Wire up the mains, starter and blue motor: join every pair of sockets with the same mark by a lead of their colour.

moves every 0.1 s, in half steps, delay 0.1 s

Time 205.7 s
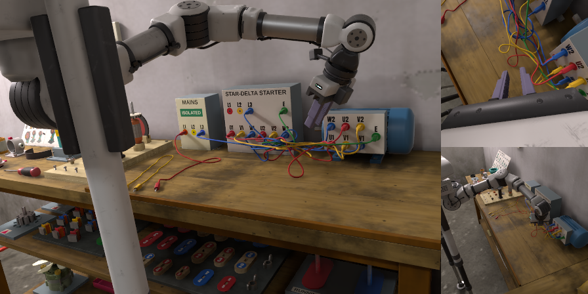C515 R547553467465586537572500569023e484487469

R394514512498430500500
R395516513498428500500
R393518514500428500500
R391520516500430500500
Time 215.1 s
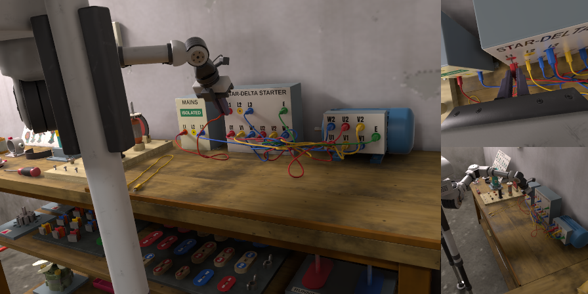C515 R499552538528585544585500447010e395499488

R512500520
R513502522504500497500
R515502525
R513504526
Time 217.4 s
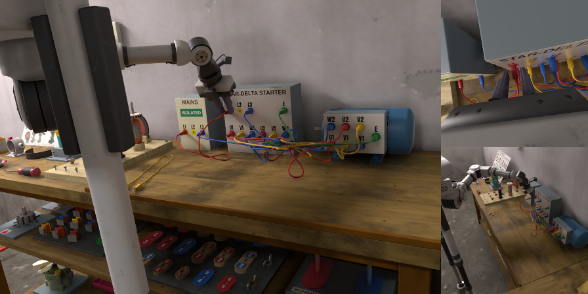C515 R500552540526585546587500451024e398499489

R473470467500442500500e522460498
R466478464500434500500
R461486461498430500500
R459492457498430500500
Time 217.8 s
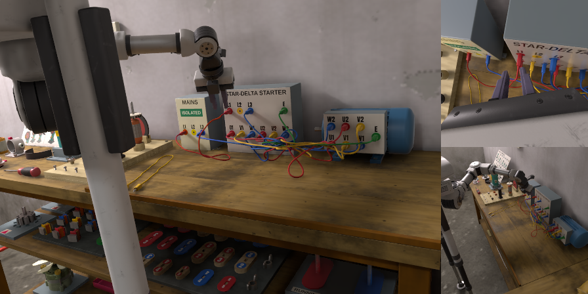C515 R494546533503585553600500494024e403491489

R457500458498430500500
R455506458500430500500
R455508458500428500500
R452512457498430500500
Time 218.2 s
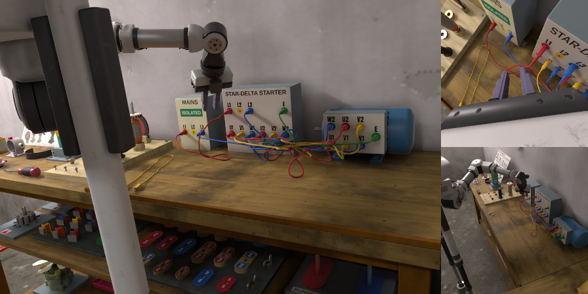C515 R486546526481585548593500537024e407488489

R453514459498430500500e516484499
R451520459500430500500e509482496
R450520457500428500500
R450524457500430498500e495494497
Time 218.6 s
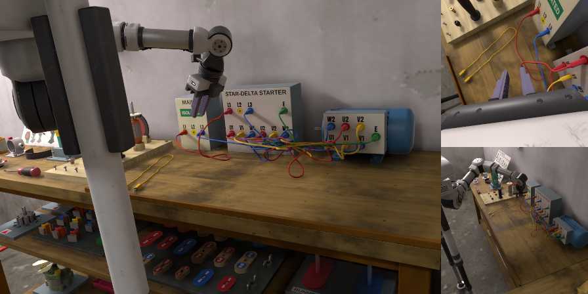C515 R475549516458585531559500580024e410486489

R450524457500430498500e490482492
R450526457500430500500e482490493
R448528458498428500500
R449530459500430498500
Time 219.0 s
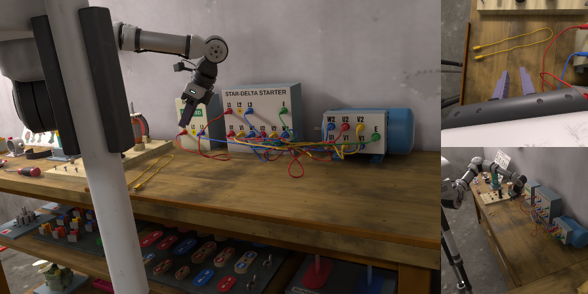C515 R464554507449586507514500599024e406485488

R448530458500430498500
R450530457500430500500
R450530457500430500500
R451532459500430500500
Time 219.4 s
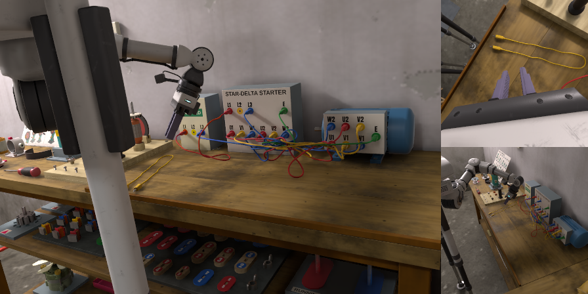C515 R454560499452586482464500593024e396488485

R451532459500430498500
R451534459500430498500
R451536459500430500500
R453538461500434500500
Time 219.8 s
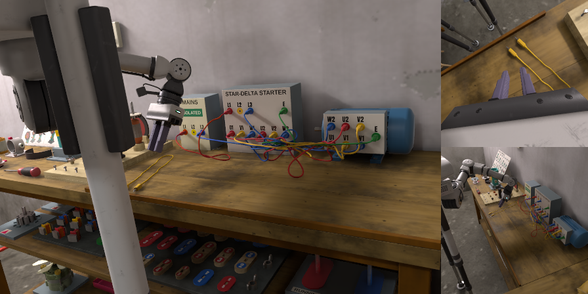C515 R445566491465586464428500570024e384490481

R458538464500438500500e423528454
R465534468500448500500e432528457
R472528475500458500500
R485518487500476500500
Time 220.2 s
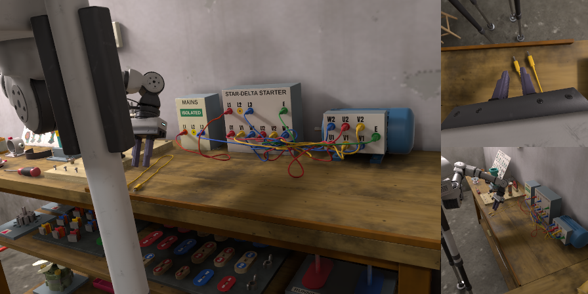C515 R436574483484586452405500532024e370495472

hold
R500500500
hold
hold
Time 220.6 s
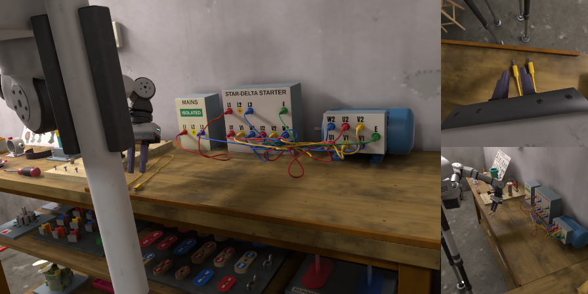C515 R435576482489586451402500522024e366495469

hold
R500514500
R500526500500502500500
R502534500
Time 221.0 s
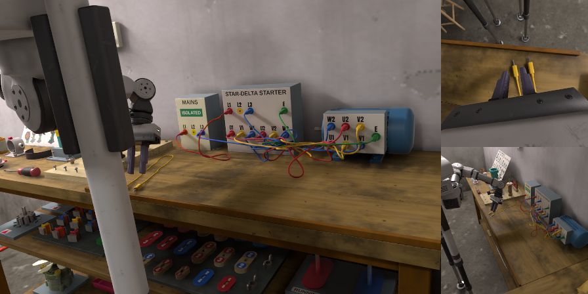C515 R434577482489586451402500522024e366496470

R502534500500502500500
R500530500
R500524500
R500518500
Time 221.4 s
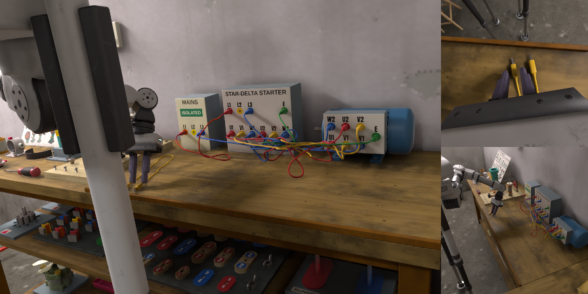C515 R435584482488586451403500523024e367500471

R500512500
hold
hold
R500500500500500500476
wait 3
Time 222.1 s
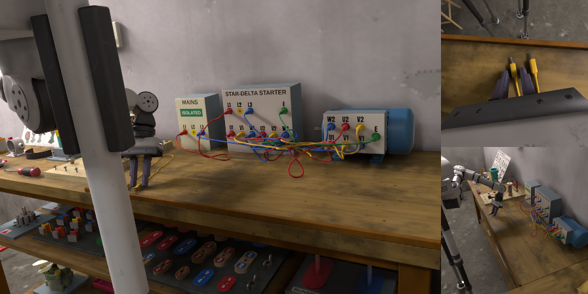C515 R435586482488586451403500523024e367501472

hold
hold
R500498500500502500500
R500484500500506500500
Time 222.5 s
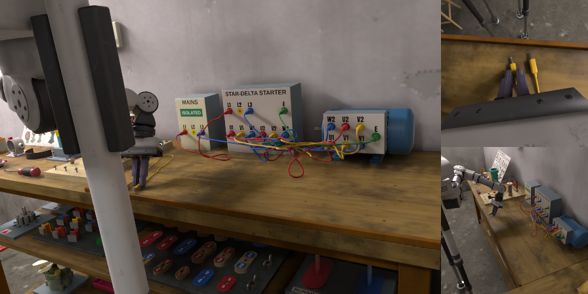C515 R435586482488586451403500523010e367501472

R500468500500512500500
R500460500500520500500
R500462500500526500500
R500464500500528500500
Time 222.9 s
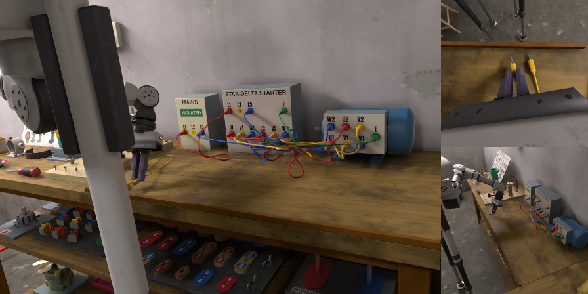C515 R435580482483586453406500534010e369497472

R500468500500528500500
R500480500500518500500
hold
hold
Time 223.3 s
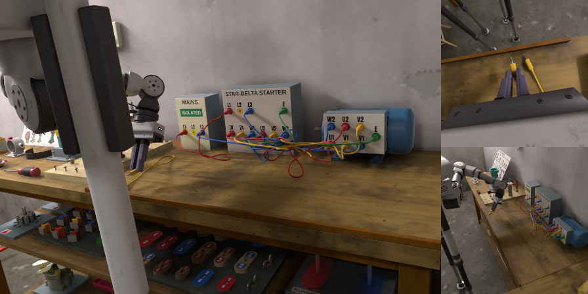C515 R435574482476587456412500548010e370494473

hold
R511478506500516500500
R523454514500534500500
R535438523500550500500
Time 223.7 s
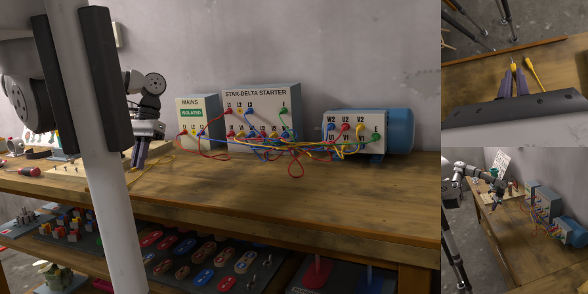C515 R436572482473587458416500554010e371493473

R541438528500558500500
R545442532500566500500
R550446535500568502500
R552454536500570502500
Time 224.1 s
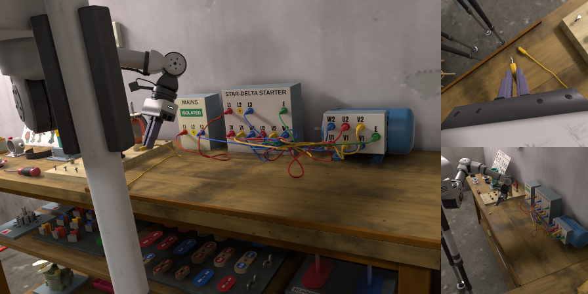C515 R444560488458587473446500584010e383487479

R555458538500570500500
R555464538500570500500
R555468538500568500500
R557472539500568500500
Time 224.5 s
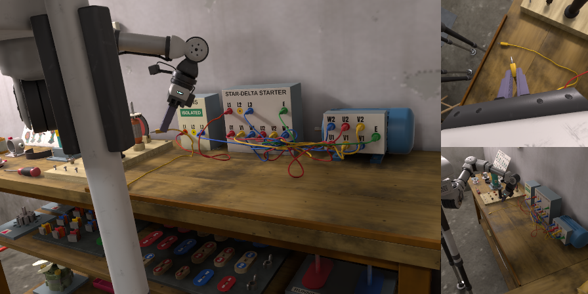C515 R455551496450586496492500600010e396484484

R557474539500570500500
R559478539500570500500
R559482541500570498500
R559484541500570498500
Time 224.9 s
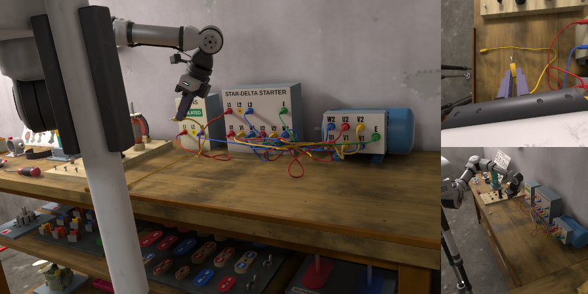C515 R467546504454586520540500592010e404482486

R557486541500570500500
R557486539502570500500
R557488539502570500500e498508502
R555492538500570500500
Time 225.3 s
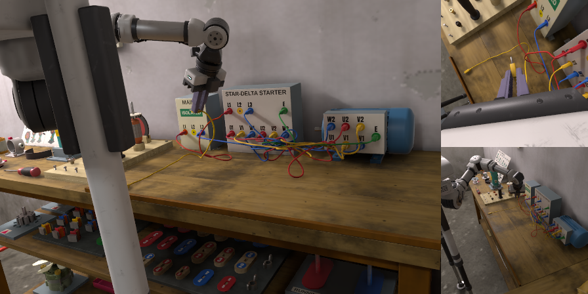C515 R481543513472587541583500556010e408481487

R553498538500570500500
R553500538500570500500
R550504537500570500500
R548512535500570500500
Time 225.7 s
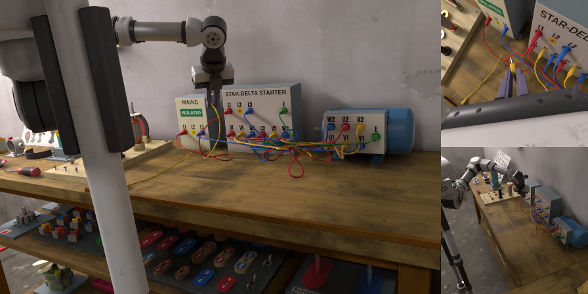C515 R491543520491587549599501517010e406483487

R544518534500570498500
R537526529500566500500
R530532525500560500500
R522538518500552500500
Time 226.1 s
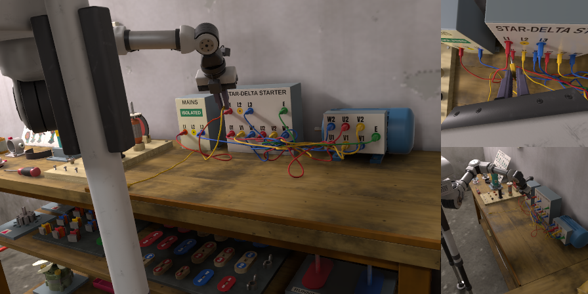C515 R500548527517587546594500465010e400491488

R513536514500542500500
R507524507500524500500
R502510502
hold
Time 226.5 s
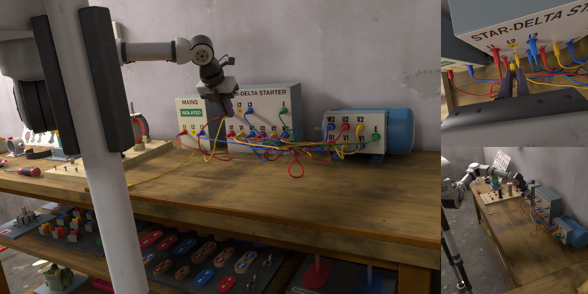C515 R502553529526587542585500447010e398496488

hold
hold
hold
hold
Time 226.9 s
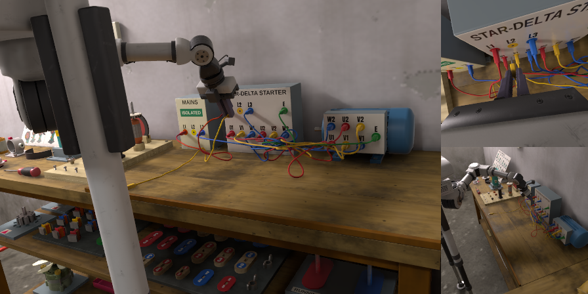C515 R502553529526587542585500447010e397496488

hold
hold
hold
hold
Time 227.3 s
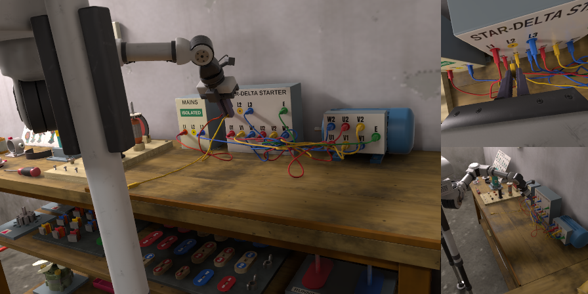C515 R502553529526587542585500447010e397496488

hold
hold
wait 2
R511498504502500498500
R520496510
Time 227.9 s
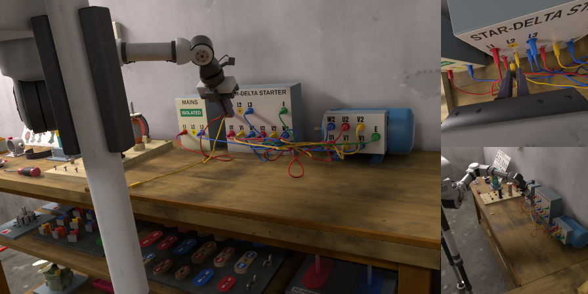C515 R502553529526587542585500447010e398496489

R521496512502500500500
R517496513
R511498512
R506498509
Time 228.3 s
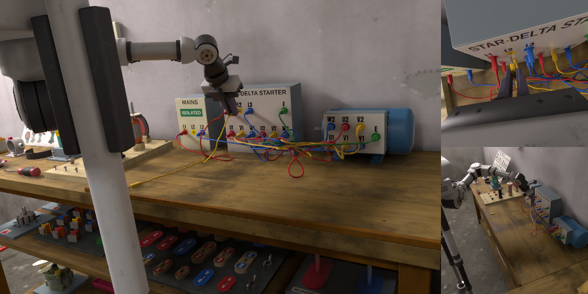C515 R505552531526586543585500447010e401496490

R506500509
R506500511e505510503
R509500514
R509500516502500498500
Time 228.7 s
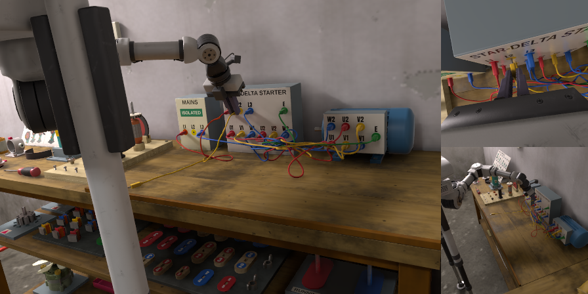C515 R507552533526586543585500447010e403497490

R512500520
R513502522504500497500
R513502524
R515504525505500497500
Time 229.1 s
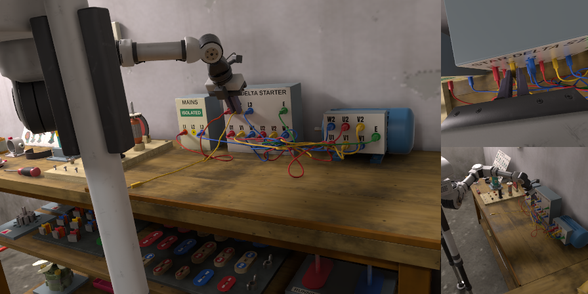C515 R508552535527586543585500447010e404498491

R516504527
R513504526
R510502518
R504502509504500497500
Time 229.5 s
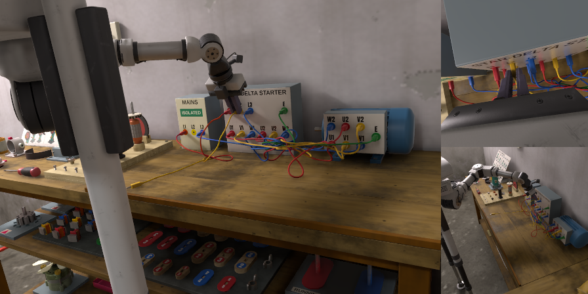C515 R508552535526587543585500447010e405498491

hold
hold
R506502509
hold
R506502509502500498514
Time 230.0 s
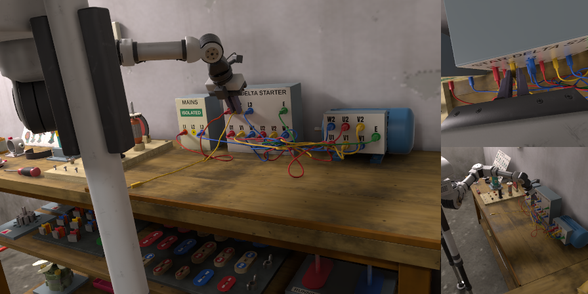C515 R508552535526586543585500447010e405497491

hold
hold
hold
hold
R500498500502500500500
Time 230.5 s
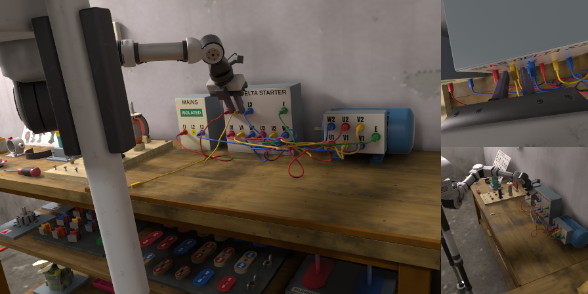C515 R509552536527586543585500447024e405498491

R498496498502498500500
R492486489500486500500
R483472479500470500500
R473466469500456500500
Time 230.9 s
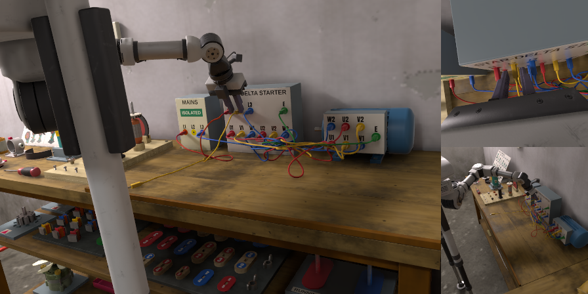C515 R507550534523586546590500456024e405495490

R464470464500446500500
R455480462500440500500
R449488459500436500500
R443498459498434500500
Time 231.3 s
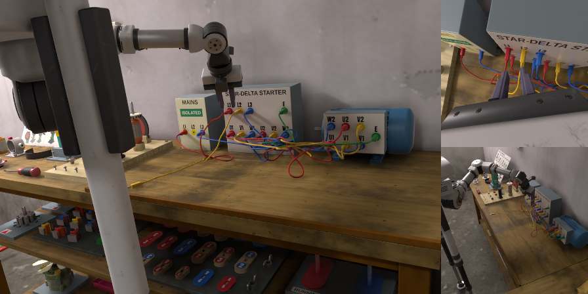C515 R500545528506586551599500489024e406489489

R440504457498434500500e508488498
R438512458498434500500e506498501
R436516458500434500500
R434520458500434500500
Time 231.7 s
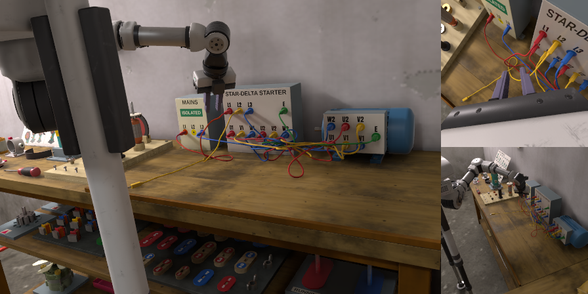C515 R487546519482586548594500535024e408486489

R432524459500432500500
R430528459498432500500
R430530459498434500500
R430532459500434500500e480488492
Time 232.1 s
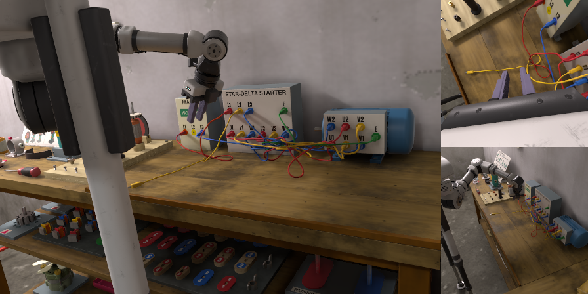C515 R473551511462586534567500574024e406487488

R430534459500434500500e475484489
R430534457500434500500e469496490
R430536457500434500500
R430536459500434498500
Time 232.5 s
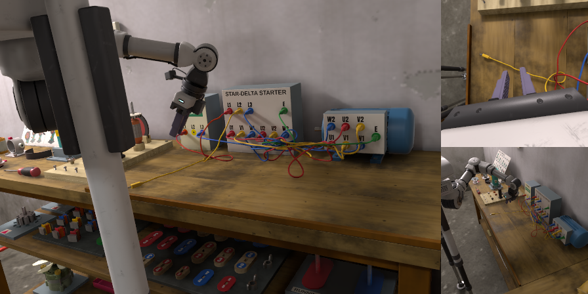C515 R457559501450586511521500598024e399486486

R430538459500434498500
R432540459500434500500
R434544458498434500500
R439544461500438500500
